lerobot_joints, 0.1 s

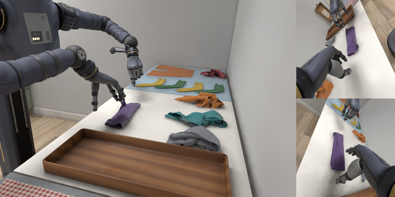R joints 56 43 -75 126 48 -58 11, 422 -36 93, 17 0 -99, 37 93 6, 96, tips 15 -12 123, 21 105 125, 4 106 125, -13 106 122, -28 101 104. L joints 53 83 -74 121 96 -37 -46, 420 271 92, 18 0 -98, -34 94 -6, 15, tips 15 -25 124, 15 -68 125, 7 -44 74, -10 -41 66, -21 -39 60. Torso joints 657. Base. Camera 781 -744 401, -25 91 -34, 96 28 4
{"right_j1.pos": 55.5, "right_j2.pos": 43.0, "right_j3.pos": -75.5, "right_j4.pos": 125.6, "right_j5.pos": 48.0, "right_j6.pos": -57.5, "right_j7.pos": 11.0, "right_grip.pos": 100, "right_thumb_x.pos": 14.7, "right_thumb_y.pos": -11.9, "right_thumb_z.pos": 122.7, "right_index_x.pos": 20.9, "right_index_y.pos": 104.6, "right_index_z.pos": 124.6, "right_middle_x.pos": 4.0, "right_middle_y.pos": 105.7, "right_middle_z.pos": 125.2, "right_ring_x.pos": -12.8, "right_ring_y.pos": 106.0, "right_ring_z.pos": 121.6, "right_little_x.pos": -27.5, "right_little_y.pos": 100.9, "right_little_z.pos": 104.1, "left_j1.pos": 53.3, "left_j2.pos": 82.7, "left_j3.pos": -73.9, "left_j4.pos": 121.0, "left_j5.pos": 96.3, "left_j6.pos": -37.0, "left_j7.pos": -46.0, "left_grip.pos": 16, "left_thumb_x.pos": 14.6, "left_thumb_y.pos": -25.2, "left_thumb_z.pos": 124.4, "left_index_x.pos": 15.4, "left_index_y.pos": -67.6, "left_index_z.pos": 125.0, "left_middle_x.pos": 6.6, "left_middle_y.pos": -43.7, "left_middle_z.pos": 74.0, "left_ring_x.pos": -9.6, "left_ring_y.pos": -40.6, "left_ring_z.pos": 66.0, "left_little_x.pos": -21.4, "left_little_y.pos": -38.8, "left_little_z.pos": 59.9, "t1.pos": 656.6, "forward.pos": 0.0, "left.pos": 0.0, "turn_left.pos": 0.0}

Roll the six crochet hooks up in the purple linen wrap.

{"right_j1.pos": 53.8, "right_j2.pos": 38.6, "right_j3.pos": -74.1, "right_j4.pos": 124.6, "right_j5.pos": 41.4, "right_j6.pos": -63.1, "right_j7.pos": 21.6, "right_grip.pos": 99, "right_thumb_x.pos": 14.5, "right_thumb_y.pos": -8.0, "right_thumb_z.pos": 124.5, "right_index_x.pos": 20.9, "right_index_y.pos": 102.3, "right_index_z.pos": 125.4, "right_middle_x.pos": 4.0, "right_middle_y.pos": 101.9, "right_middle_z.pos": 125.2, "right_ring_x.pos": -12.8, "right_ring_y.pos": 103.1, "right_ring_z.pos": 121.6, "right_little_x.pos": -28.4, "right_little_y.pos": 101.8, "right_little_z.pos": 104.1, "left_j1.pos": 53.3, "left_j2.pos": 82.7, "left_j3.pos": -73.9, "left_j4.pos": 121.1, "left_j5.pos": 96.3, "left_j6.pos": -37.0, "left_j7.pos": -45.9, "left_grip.pos": 16, "left_thumb_x.pos": 14.7, "left_thumb_y.pos": -25.0, "left_thumb_z.pos": 124.4, "left_index_x.pos": 15.2, "left_index_y.pos": -67.8, "left_index_z.pos": 125.2, "left_middle_x.pos": 6.5, "left_middle_y.pos": -43.0, "left_middle_z.pos": 74.0, "left_ring_x.pos": -9.6, "left_ring_y.pos": -40.6, "left_ring_z.pos": 65.5, "left_little_x.pos": -21.2, "left_little_y.pos": -38.8, "left_little_z.pos": 60.0, "t1.pos": 656.6, "forward.pos": 0.0, "left.pos": 0.0, "turn_left.pos": 0.0}
